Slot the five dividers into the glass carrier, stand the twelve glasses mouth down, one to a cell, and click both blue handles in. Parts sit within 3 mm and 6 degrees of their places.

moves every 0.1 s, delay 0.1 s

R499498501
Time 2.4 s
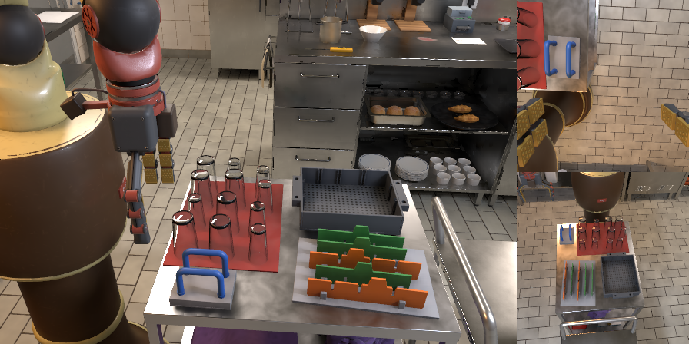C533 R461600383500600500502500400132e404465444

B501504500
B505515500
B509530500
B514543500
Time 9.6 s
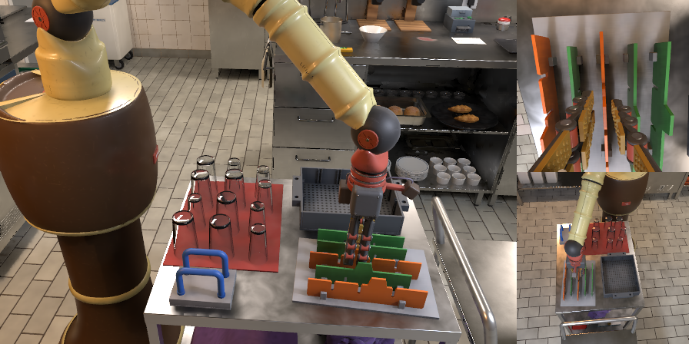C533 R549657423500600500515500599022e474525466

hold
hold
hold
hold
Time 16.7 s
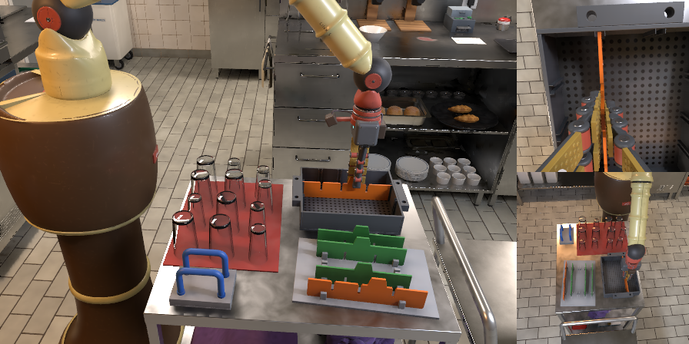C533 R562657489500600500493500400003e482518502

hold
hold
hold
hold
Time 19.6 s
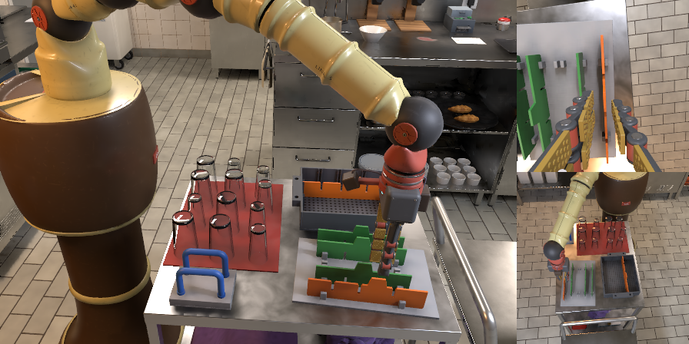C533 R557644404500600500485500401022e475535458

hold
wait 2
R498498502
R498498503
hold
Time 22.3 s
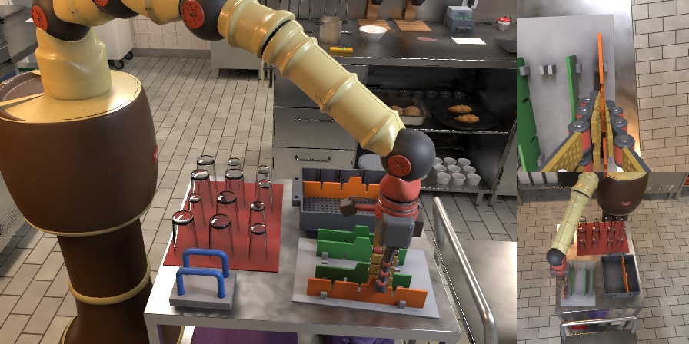C533 R557657403500600500486500401003e476543457

R498452504
R499454514
R499465526501499501500
R500481545
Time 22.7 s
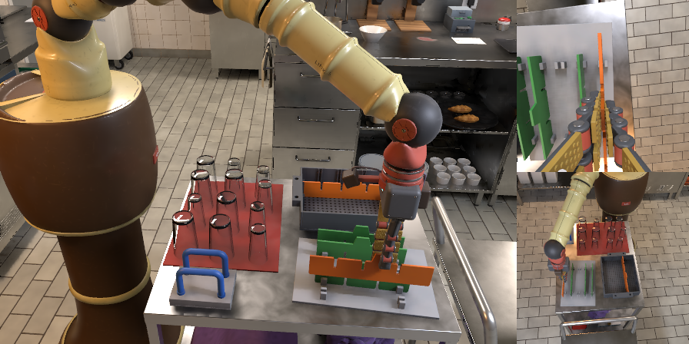C533 R557641405501600499486500401003e474531459

R502492559500498501500
R501498570500498500500
R501498572500498500500
R501498572501498500500
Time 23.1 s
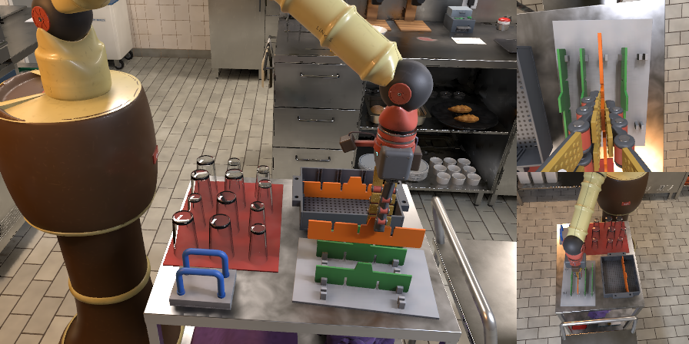C533 R559637427500600499488499401003e474518471

R501499571501498500500
R501499568501498500500
R501499564501498501500
R501501552
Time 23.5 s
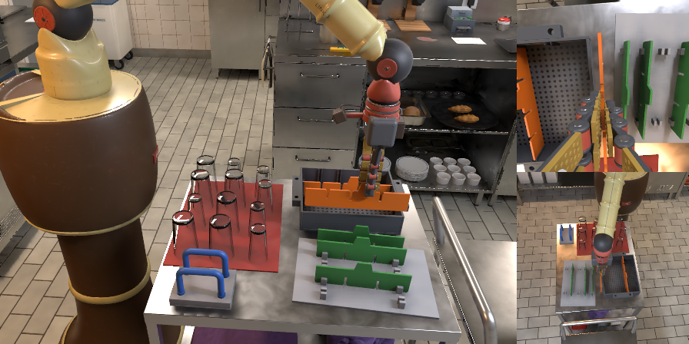C533 R560637456500600499491499400003e475510486

R500505539501499500500
R499509522
R500508510
R499506503
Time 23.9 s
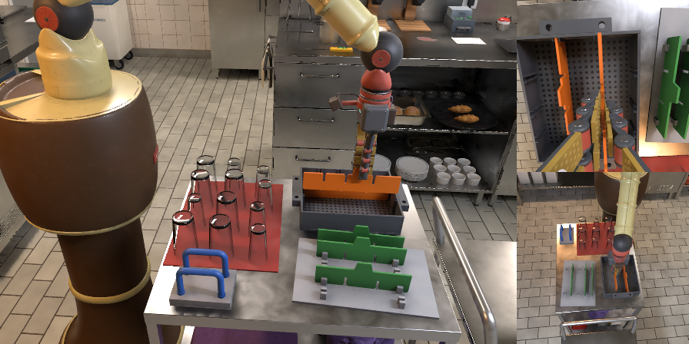C533 R560639473500600500492500400003e476508494

R499504501
R498501500
hold
hold
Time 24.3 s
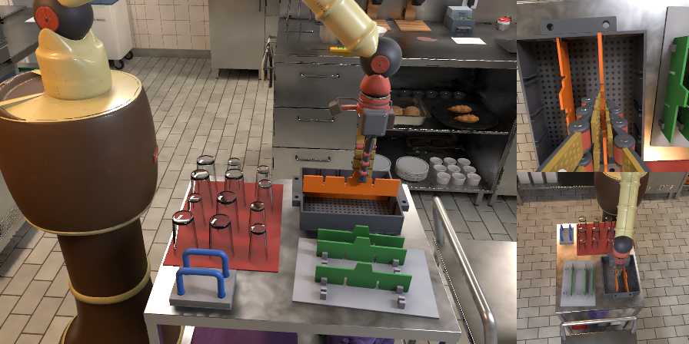C533 R560642473500600500492500400003e477510494

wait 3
R499498500
hold
R499498500
hold
hold
R500502501500499500500
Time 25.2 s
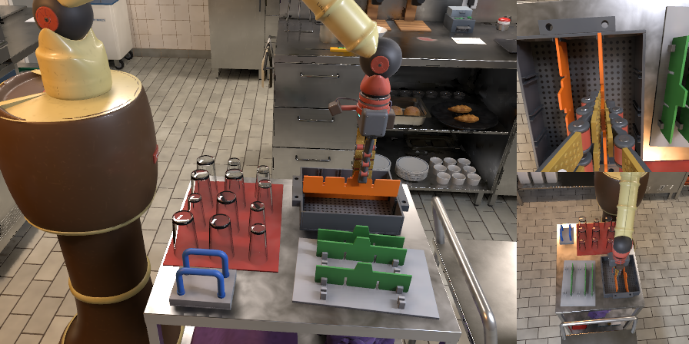C533 R560642473500600500492500400003e477510494

R500505501
R500508501
R499508501
R498510501
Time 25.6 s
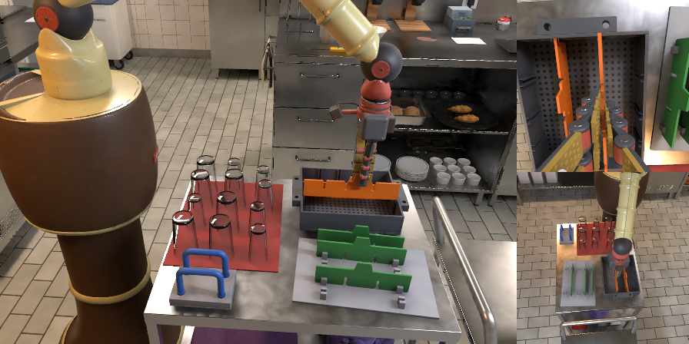C533 R561645473500600500493500400003e478512494

R498511501
R498512501
R499512500
R499512500
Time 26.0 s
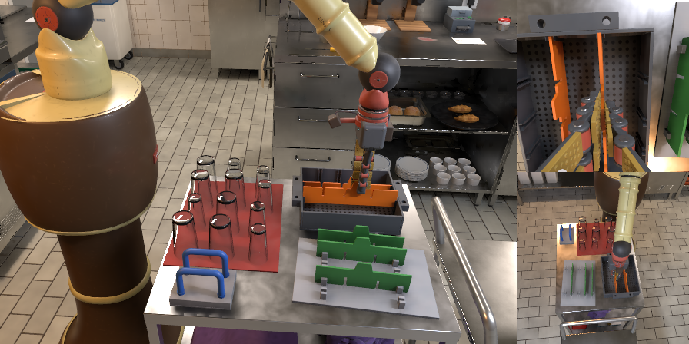C533 R561650473500600500493500400003e479515493

R499511500
R499510501
R499508501
R499504501
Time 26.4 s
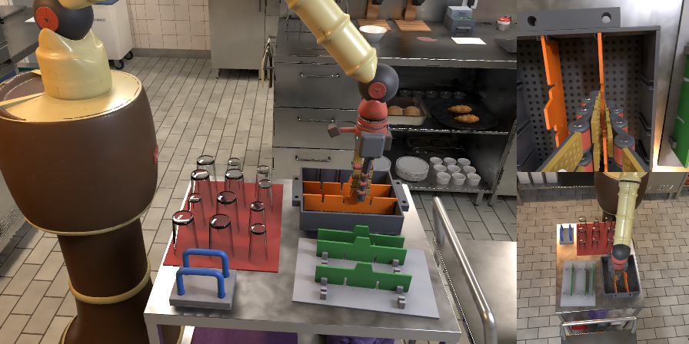C533 R561656473500600500493500400003e481519493

R499502501
hold
hold
hold
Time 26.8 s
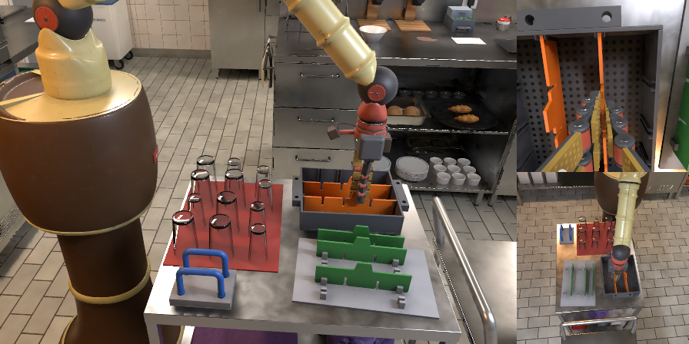C533 R561657473500600500493500400003e481520493

R499499501500500500514
R498499501500500500508
hold
hold
hold
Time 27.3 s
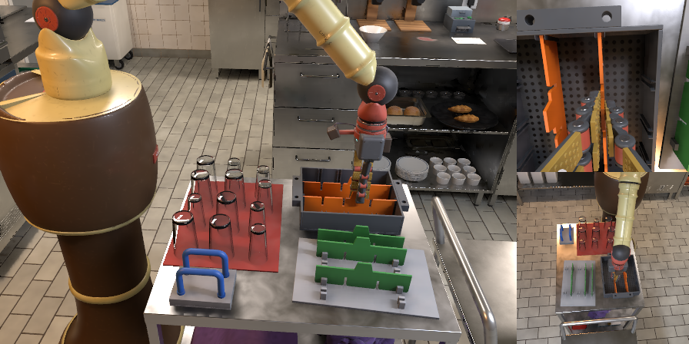C533 R561657473500600500493500400007e481520493

R499497500
hold
hold
hold
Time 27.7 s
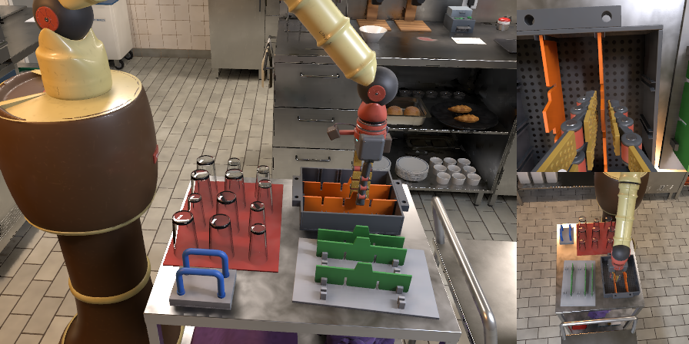C533 R561657473500600500493500400014e481520493

R499492501
R498484500
R498473496
R497468490500501500508
R496473477500502500500
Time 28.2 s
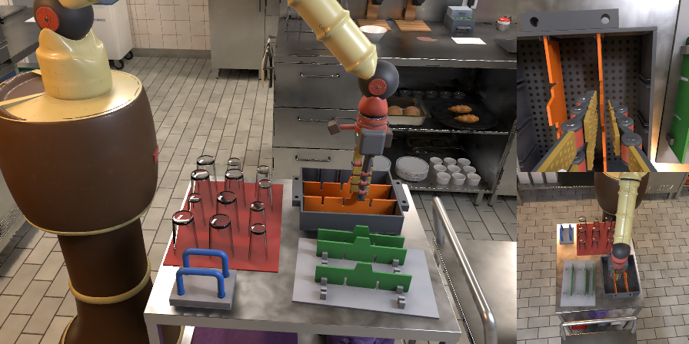C533 R561652472500600500493500400014e480516493

R495483464500503500500
R493493454500503500500
R494496452500503500500
R494498459500503501500
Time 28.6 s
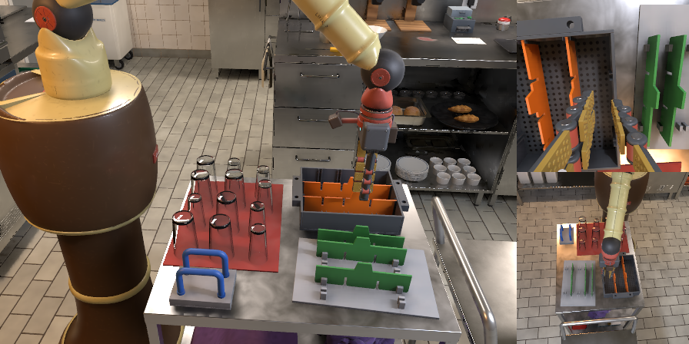C533 R559644459500600500490500401022e477513486

R495497469499503500500
R496498480
R497497488
R498497493499501500500
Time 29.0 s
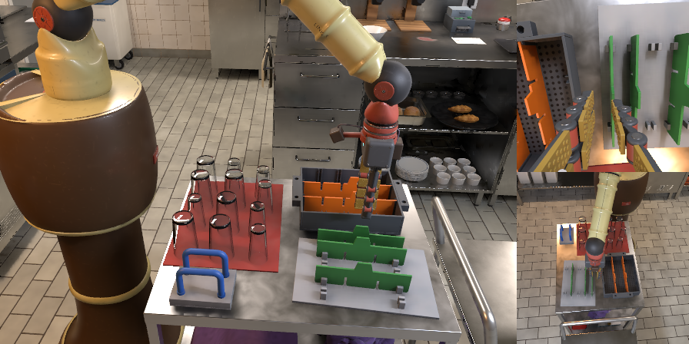C533 R557644445500600500486500401022e476516479

R499498496
hold
hold
hold
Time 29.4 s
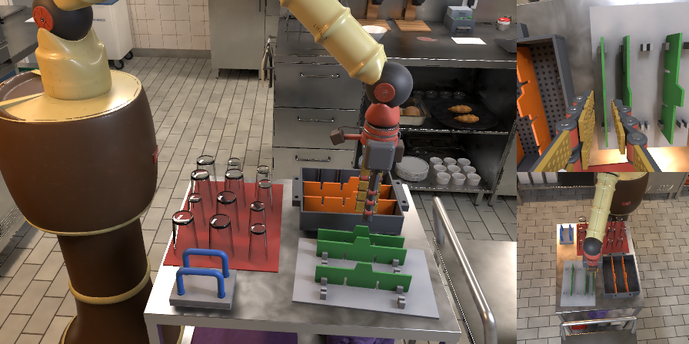C533 R557644442500600500485500401022e476516478

hold
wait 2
R498497501
hold
hold
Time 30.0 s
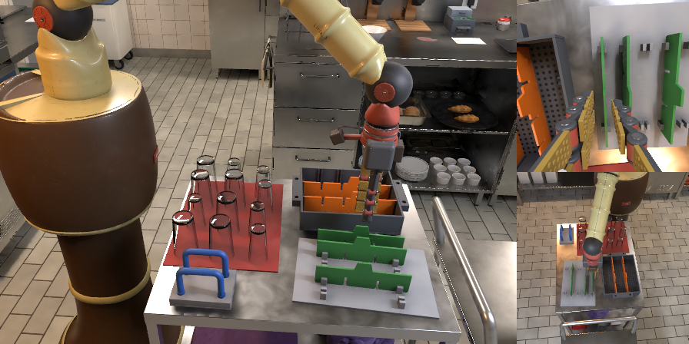C533 R557644442500600500485500401022e475516478

hold
R499503501
R499508500
R498517500
R499522499500499500500
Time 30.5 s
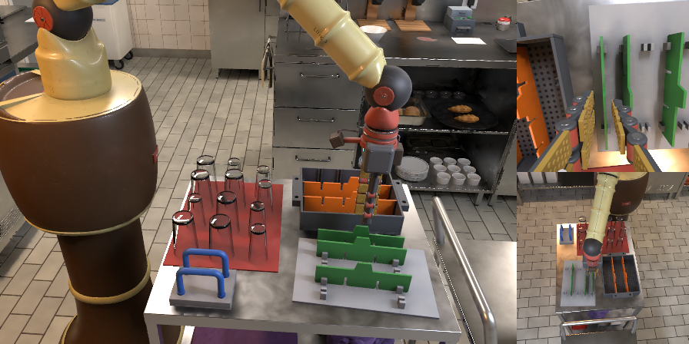C533 R557646442500600500485500401022e476517478

R498522500
R499517501
R499510501
R498507502500500499478
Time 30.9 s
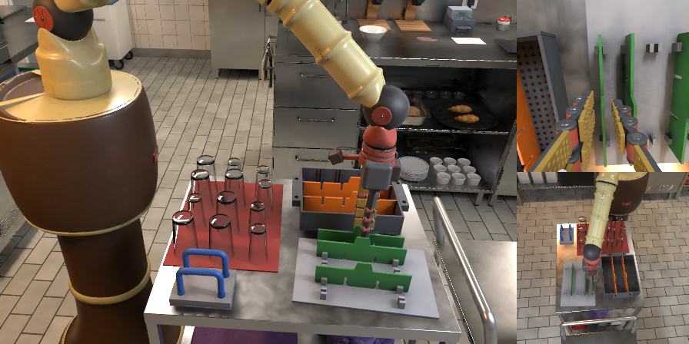C533 R557655442500600500486500401022e478523476

R498503501
R498501501500500500500
R499499501
hold
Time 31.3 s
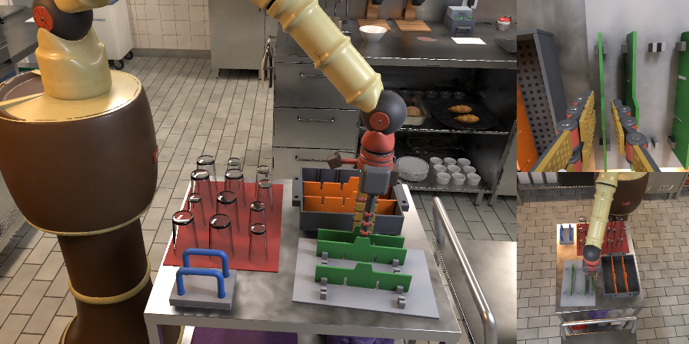C533 R557657442500600500486500401018e478525476

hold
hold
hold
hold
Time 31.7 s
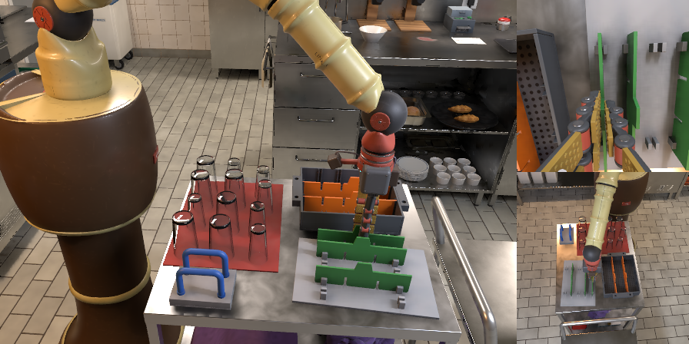C533 R557657442500600500486500401003e479525476

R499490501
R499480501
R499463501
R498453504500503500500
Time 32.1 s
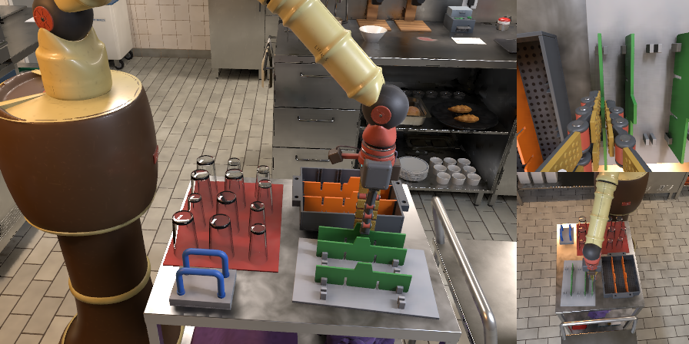C533 R557653442500600500486500401005e478523476

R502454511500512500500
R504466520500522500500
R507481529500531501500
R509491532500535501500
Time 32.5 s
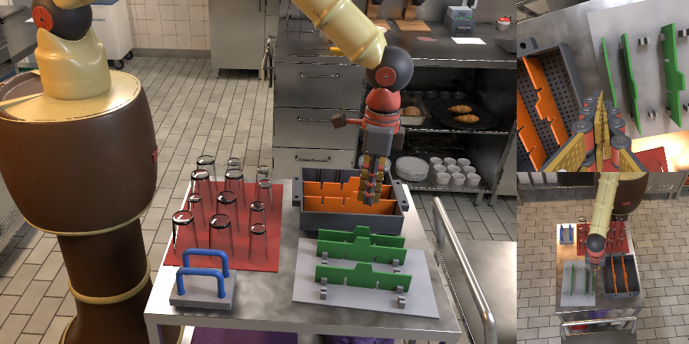C533 R558637447501600500465500406000e474512480

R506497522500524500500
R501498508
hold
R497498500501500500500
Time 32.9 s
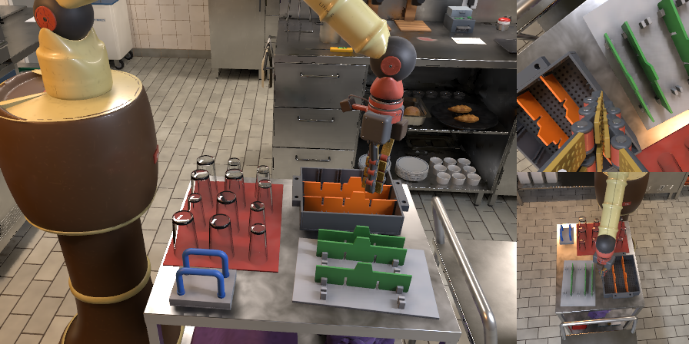C533 R561636454500600499441499419000e475511485

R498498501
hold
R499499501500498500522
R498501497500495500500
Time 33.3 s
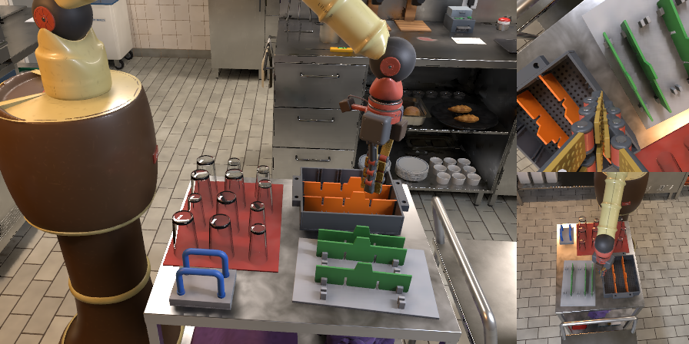C533 R561636454500600500441500419000e475511485

R496504491500489500500
R494509484500480500500
R493512481500476499500
R493511481500477499500
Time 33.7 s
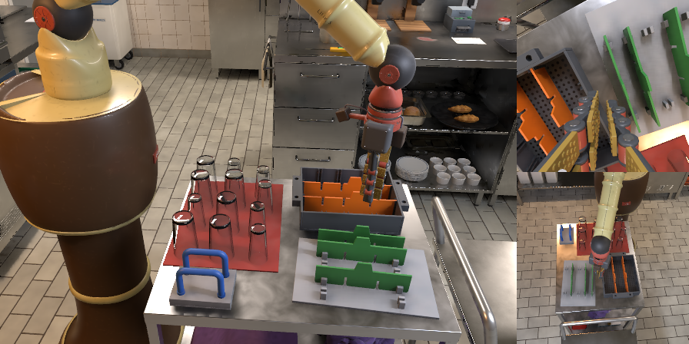C533 R559639449500600500459500409013e476513482

R494508485500481500500
R496505491499487500500
R497502495499492500500
R498500498499495500500
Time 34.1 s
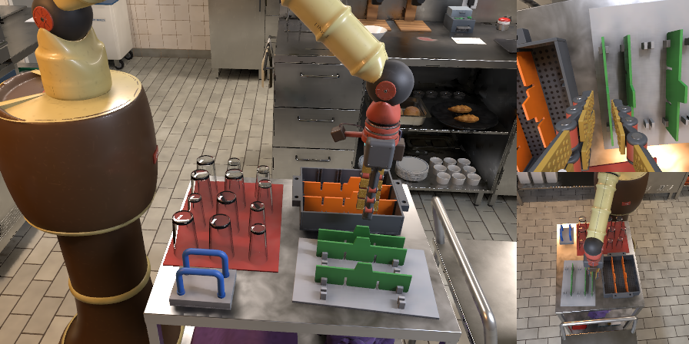C533 R558643443500600500481500402022e476516478

R498499499
R499499500500499500500
hold
hold
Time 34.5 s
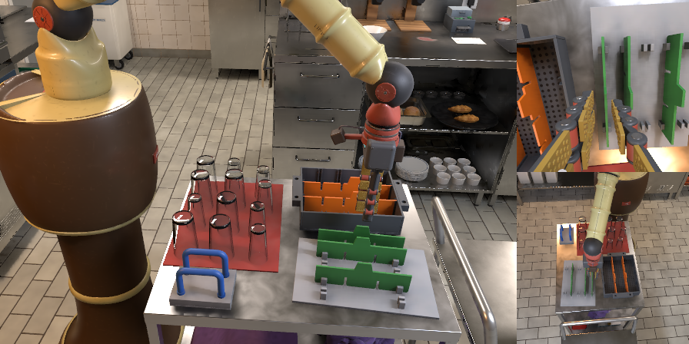C533 R558644443500600500485500401022e476517478

hold
R498502501
R498508500
R498517499500499499500
R498521498
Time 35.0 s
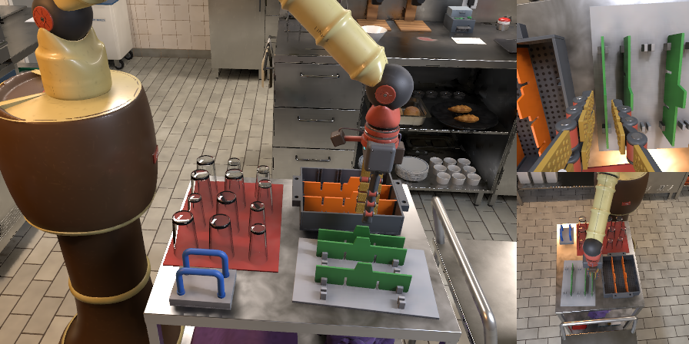C533 R557646442500600500485500401022e476518478

R498521499
R499517501
R499511502
R498507502500500500478
